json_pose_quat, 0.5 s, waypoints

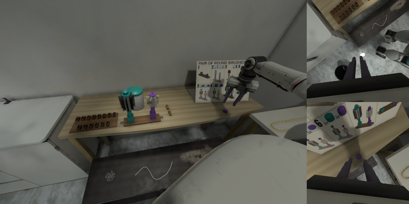R 277 -748 87, 4 -8 -100, -92 -40 0, 45. L 441 268 268, 6 -8 -99, -81 -59 0, 15. Base. Head -35 40. Camera 139 -49 524, 62 -44 -64, -58 -81 0
{"right": {"position": [0.277, -0.748, 0.087], "rotation": [0.023, 0.835, -0.549, 0.038], "gripper": 0.045}, "left": {"position": [0.441, 0.268, 0.268], "rotation": [0.022, 0.890, -0.454, 0.045], "gripper": 0.015}, "base": [0.000, 0.000, 0.000], "head": [-0.619, 0.699]}

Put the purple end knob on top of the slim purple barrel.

{"right": {"position": [0.273, -0.757, 0.015], "rotation": [0.027, 0.835, -0.548, 0.041]}}
